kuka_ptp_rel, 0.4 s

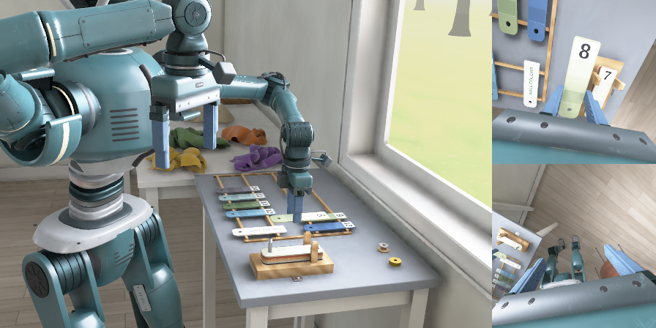R joints 130 45 -100 109 -58 98 -116, 376 -179 412, 0 0 -100, 0 -100 0, 110. L joints 58 74 -76 126 -107 82 96, 339 302 112, 0 1 -100, 70 -71 0, 39. Torso joints 466. Base. Camera 869 -810 668, -49 81 -33, 85 53 3

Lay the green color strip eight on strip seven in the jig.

R: PTP_REL {A1 0.03, A2 0.00, A3 0.02, A4 0.05, A5 0.02, A6 0.00, A7 0.05}
L: PTP_REL {A1 0.90, A2 -12.46, A3 0.30, A4 -1.92, A5 -2.38, A6 5.13, A7 8.98}
L: GRIP(33.0)
